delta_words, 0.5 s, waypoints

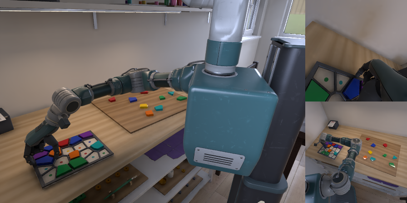R -364 475 533, 0 100 0, -90 0 -44, 39, tips 15 9 125, 15 83 125, 6 44 69, -10 41 59, -21 39 54. Base. Camera 503, 1 42 91, 100 -2 0

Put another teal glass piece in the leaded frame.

R right 22 up 38 away 29 cw 6 close 7t500505500i500496500m500500505r500499506l501500505 B500500500
